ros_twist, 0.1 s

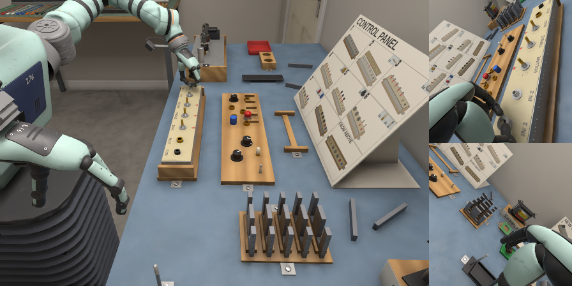R 397 -330 196, -1 0 -100, 100 0 -1, 81, tips 13 -10 103, 18 89 104, 3 90 105. L 472 293 51, 0 -1 -100, -79 61 0, 7, tips 14 -24 91, 15 -51 92, 6 -37 54. Base. Camera 563 -573 457, -2 81 -59, 100 1 -1

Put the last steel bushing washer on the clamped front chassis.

right_twist: {linear: {x: 0.000, y: 0.000, z: 0.000}, angular: {x: 0.00, y: 0.00, z: 0.00}}
right_gripper: {position: 0.081}
right_thumb: {thumb_x: 0.000, thumb_y: 0.000, thumb_z: 0.000}
right_index: {index_x: 0.000, index_y: 0.000, index_z: 0.000}
right_middle: {middle_x: 0.000, middle_y: 0.000, middle_z: 0.000}
left_twist: {linear: {x: -0.003, y: -0.011, z: -0.020}, angular: {x: -0.07, y: 0.07, z: 0.00}}
left_gripper: {position: 0.000}
left_thumb: {thumb_x: 0.000, thumb_y: 0.000, thumb_z: 0.000}
left_index: {index_x: 0.000, index_y: 0.000, index_z: 0.000}
left_middle: {middle_x: 0.000, middle_y: 0.000, middle_z: 0.000}
cmd_vel: {linear: {x: 0.000, y: 0.000}, angular: {z: 0.00}}
